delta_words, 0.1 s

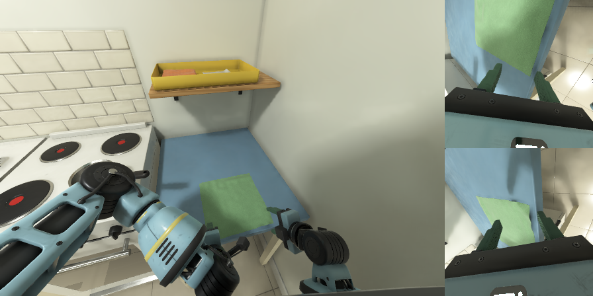R 188 562 248, -27 73 62, 19 68 -71, 70. L -36 559 192, -12 75 65, 18 67 -72, 65. Base. Head -3 40. Camera 1402, 0 64 76, 100 0 0

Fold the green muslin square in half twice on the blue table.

R right 6 down 8 near 13 tipaway 1 tipleft 1 open 3 L right 2 down 7 near 14 tipaway 2 tipleft 1 B500500500
